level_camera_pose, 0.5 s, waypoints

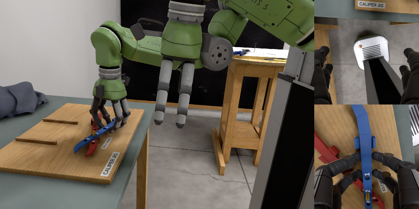R -129 314 647, -2 100 1, 90 3 -44, 17, tips 18 -17 145, 18 17 145, -18 17 146, -18 -16 145. L 35 154 437, -8 99 9, 10 -9 99, 126, tips 18 74 147, 18 -74 147, -18 -74 147, -18 74 147. Base. Camera 349, 1 35 94, 100 -4 0
R468578412498600501590503456017t500500500i500500500m500500500r500500500 L509539359492599509510491599126t500500500i500500500m500500500r500500500 B500500500

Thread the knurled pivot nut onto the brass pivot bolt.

R464570419499600501593502463041t500488501i500511501m500510501r500487501
